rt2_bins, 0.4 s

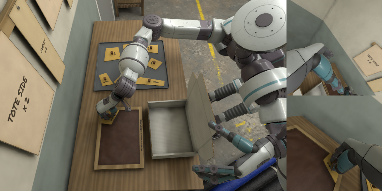R 891 92 911, -1 2 -100, 100 -2 -1, 5, tips 21 43 153, 34 68 155, 9 69 154. L 563 424 1285, 73 -60 -33, -59 -79 15, 119, tips 21 13 152, 30 -130 154, 6 -130 154. Base. Camera 769 520 1834, -8 -49 -87, -98 19 -1

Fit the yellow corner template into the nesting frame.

0 127 127 124 128 128 129 255 128 128 128 128 128 128 128 128 128 128 128 128 128 128 128 0 128 128 128 128 128 128 128 128 128 128 128 128
